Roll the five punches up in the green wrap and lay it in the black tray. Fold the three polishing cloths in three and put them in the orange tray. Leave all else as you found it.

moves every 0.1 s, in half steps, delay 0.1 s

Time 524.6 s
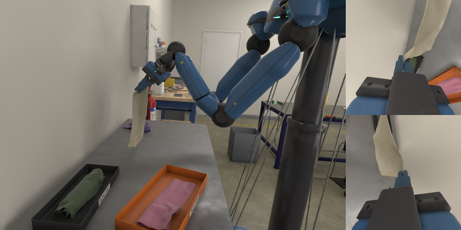C515 R466537543438565455426433506002e559554557 L462537483433574505574567494006e550553459

hold
hold
hold
hold
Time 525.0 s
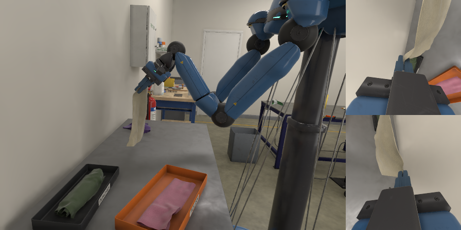C515 R466537543438565455426433506002e559554557 L462537483433574505574567494006e550553459

hold
hold
hold
hold
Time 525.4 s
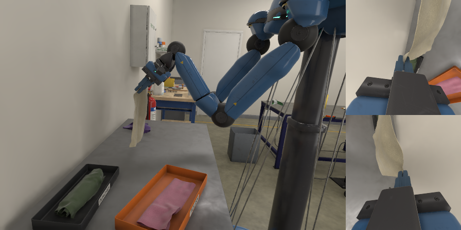C515 R466537543438565455426433506002e559554557 L462537483433574505574567494006e550553459

hold
R501506501 L501512499501500499500
R501516501500500497500 L500526497500500497500
R500524503 L500540497500500497500
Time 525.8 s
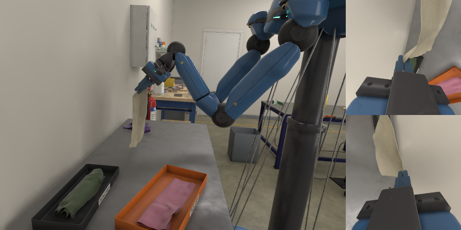C515 R467538543438565455426434506002e560555557 L462538483434575506574567494005e551553459

R500528503501500496500 L501546499500500494500
R507532501500500494500 L504544499500500494500
R513532498499500496500 L508536500500500497500
R521534498499500496500 L518534498500500497500
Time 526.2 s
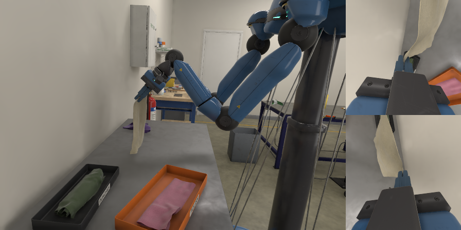C515 R467544543441567455423436506002e562556556 L462547483436577506577564494005e554555457

R528534499 L524532498500500497500
R532536498500500497500 L527534498500500497500
R534538497 L527534498500500497500
R535542498 L530538498
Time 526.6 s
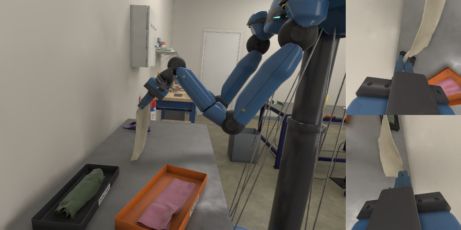C515 R472552543442568454422438506002e569560555 L466555482438578505578562494006e560559455

R535544498 L534542497
R541546498 L538546498
R545548496 L541546498
R548550496 L545548496
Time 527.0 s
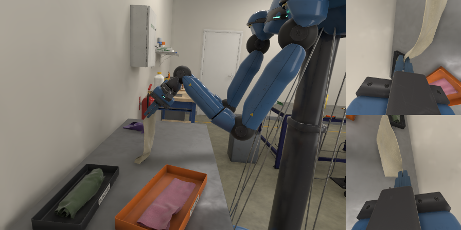C515 R480562542443568454422438506002e580564553 L473565482439579505579562494005e570563452

R548550496 L548548496
R548550496 L548548496
R549548495 L547546498
R551548496 L547546498
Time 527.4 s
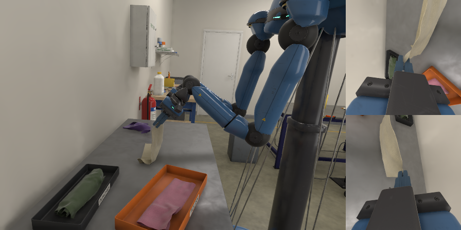C515 R492574541442568454422438506002e598568549 L485576481439579505579562494005e586567445

R549546498 L547546495
R548546496 L548544496
R549546495 L548544496
R551546496 L548544496
